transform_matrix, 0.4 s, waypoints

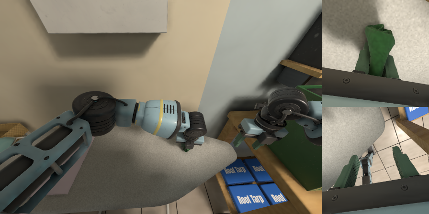R 400 -327 1003, 0 1 -100, -11 -99 -1, 60. L 455 -113 897, 20 -2 -98, -10 -100 0, 17. Base. Head 2 40. Camera 162 3 1391, 76 2 -65, 3 -100 0
right matrix: 0.994 -0.113 0.001 0.400 -0.113 -0.994 0.007 -0.327 0.000 -0.007 -1.000 1.003; gripper: 0.060
left matrix: 0.975 -0.096 0.199 0.455 -0.095 -0.995 -0.018 -0.113 0.200 -0.002 -0.980 0.897; gripper: 0.017
base: 0.000 0.000 0.000
head: 0.031 0.701

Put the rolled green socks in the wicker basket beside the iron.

left matrix: 0.976 -0.096 0.196 0.456 -0.094 -0.995 -0.020 -0.096 0.197 0.001 -0.980 0.929; gripper: 0.014
